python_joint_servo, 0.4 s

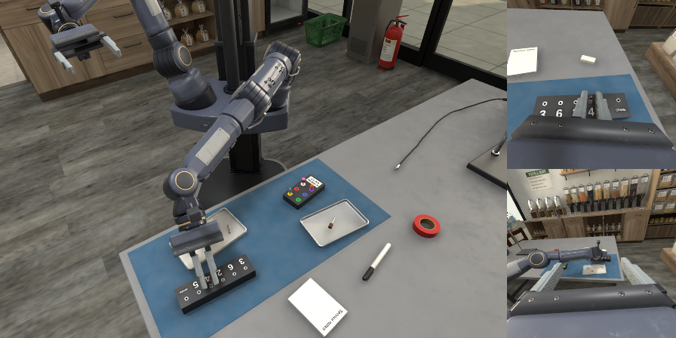R joints 9 -7 -16 107 63 66 77, 443 -246 378, 64 74 -22, 75 -66 -3, 110. L joints -13 89 20 19 90 -55 73, 828 90 50, 69 37 -62, 48 -88 0, 15. Torso joints 419. Camera 1159 259 701, -73 -12 -68, -12 99 -4
right.servo_j([0.152, -0.122, -0.282, 1.872, 1.093, 1.156, 1.343])
right.gripper.move(0.110)
left.servo_j([-0.225, 1.554, 0.355, 0.330, 1.570, -0.958, 1.273])
left.gripper.move(0.015)
torso.move(0.419)

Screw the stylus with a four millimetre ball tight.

right.servo_j([0.152, -0.122, -0.282, 1.872, 1.094, 1.158, 1.342])
left.servo_j([-0.234, 1.574, 0.357, 0.291, 1.574, -0.978, 1.266])
left.gripper.move(0.005)
